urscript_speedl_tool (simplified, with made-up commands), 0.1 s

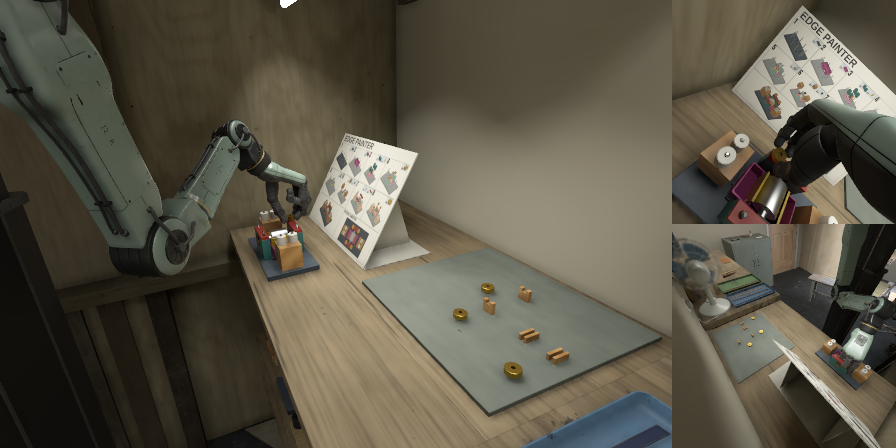R -146 347 975, 3 100 2, 84 -4 54, 18, tips 15 35 148, 32 75 150, 7 68 148, -14 52 67. Base. Camera 1277, -2 37 93, 100 7 0

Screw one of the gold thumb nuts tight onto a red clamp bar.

speedl(in_tool([0.000, 0.000, 0.000, 0.00, 0.00, 0.00]), a=5)
rq_move(172)
set_thumb([0.013, -0.048, 0.000])
set_index([-0.005, 0.035, 0.000])
set_middle([0.005, 0.082, 0.001])
set_ring([0.000, -0.005, 0.025])
set_base([0.000, 0.000, 0.00])
